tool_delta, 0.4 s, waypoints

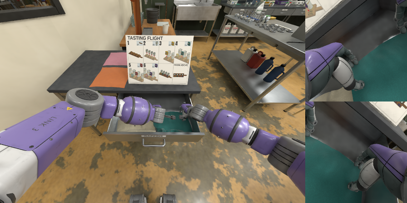R 205 599 378, 0 100 2, -3 -2 100, 49, tips 15 15 125, 21 79 125, 4 79 126, -13 79 122. L 34 600 371, 0 100 2, 3 2 -100, 48, tips 15 -15 124, 21 -78 125, 4 -79 125, -12 -79 122. Base. Head 0 50. Camera 1331, 0 76 64, 100 0 0

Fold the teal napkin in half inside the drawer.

R500500503500500500492t500506500i500496500m500495500r500496500 L500500502500500500494t500496501i500504500m501504500r500504500
